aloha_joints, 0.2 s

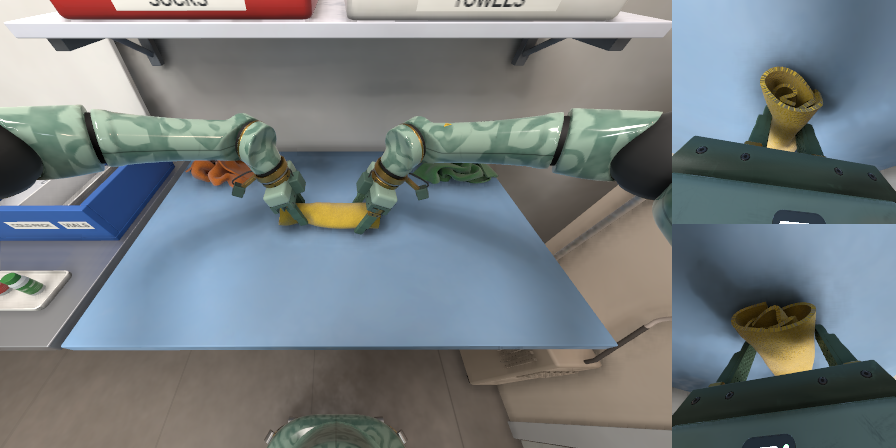R joints 111 25 -112 85 -85 62 -56, 580 -57 818, 1 38 -93, -100 0 -1, 81. L joints 113 28 -113 86 -85 65 -59, 579 80 821, 0 -35 -94, 100 -1 0, 30. Torso joints 201. Base. Head 0 50. Camera 207 0 1228, 64 0 -77, 0 -100 0
[1.964, 0.481, -1.972, 1.501, -1.488, 1.127, -1.022, 0.27, 1.940, 0.442, -1.951, 1.486, -1.489, 1.086, -0.978, 0.74, 0.201, 0.000, 0.000, 0.000, -0.001, 0.873]

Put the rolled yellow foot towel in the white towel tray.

[1.963, 0.480, -1.972, 1.500, -1.488, 1.127, -1.023, 0.26, 1.940, 0.442, -1.951, 1.486, -1.490, 1.086, -0.977, 0.71, 0.201, 0.000, 0.000, 0.000, -0.001, 0.872]
